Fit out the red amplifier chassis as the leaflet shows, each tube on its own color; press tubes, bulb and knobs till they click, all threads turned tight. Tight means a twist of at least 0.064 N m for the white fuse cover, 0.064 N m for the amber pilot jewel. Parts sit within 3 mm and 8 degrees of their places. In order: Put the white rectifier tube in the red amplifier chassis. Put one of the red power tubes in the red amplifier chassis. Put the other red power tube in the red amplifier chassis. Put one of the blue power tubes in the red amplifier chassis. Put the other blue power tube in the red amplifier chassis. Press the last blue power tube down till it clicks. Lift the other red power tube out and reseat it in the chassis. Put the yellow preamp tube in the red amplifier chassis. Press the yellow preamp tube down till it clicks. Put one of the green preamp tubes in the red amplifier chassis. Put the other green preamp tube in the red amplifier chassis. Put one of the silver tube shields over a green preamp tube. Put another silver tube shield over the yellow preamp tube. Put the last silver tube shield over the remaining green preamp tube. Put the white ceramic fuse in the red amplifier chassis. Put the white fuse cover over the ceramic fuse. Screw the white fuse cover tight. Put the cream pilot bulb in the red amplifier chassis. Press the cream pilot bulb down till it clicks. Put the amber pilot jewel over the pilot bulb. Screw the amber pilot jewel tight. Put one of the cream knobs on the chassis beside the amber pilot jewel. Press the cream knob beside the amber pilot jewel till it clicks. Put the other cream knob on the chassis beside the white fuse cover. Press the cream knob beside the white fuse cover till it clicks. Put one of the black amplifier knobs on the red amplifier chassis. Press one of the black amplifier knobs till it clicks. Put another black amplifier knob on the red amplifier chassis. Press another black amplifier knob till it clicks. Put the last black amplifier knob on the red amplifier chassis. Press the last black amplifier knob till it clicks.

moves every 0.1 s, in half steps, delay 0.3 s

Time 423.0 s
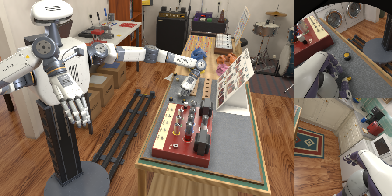C531 R443608411500600500570500429096t515488623i521606624m504606625r487607622l472604602e355592399 L556685578470594516547500588012t518472606i517434607m507456574r490460566l479461560e507626601

L500512500
L500512500
L500512500
L500512500
L500512500
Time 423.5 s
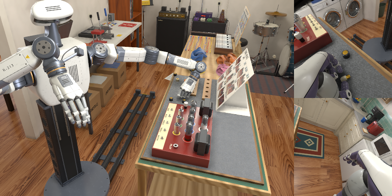C531 R443608411500600500570500429096t515488623i521606624m504606625r487607622l472604602e355592399 L556688578470594516547500588012t518472606i517434607m507456574r490460566l479461560e508628600

hold
L500500500t499501501
hold
L500500500
hold
